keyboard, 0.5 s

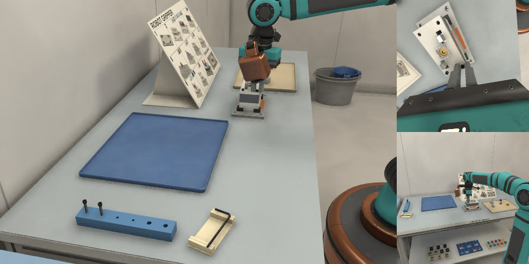R 167 408 1004, 0 100 0, 90 0 -44, 12. Camera 495, -1 48 87, 100 2 0

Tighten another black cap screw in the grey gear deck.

> q45
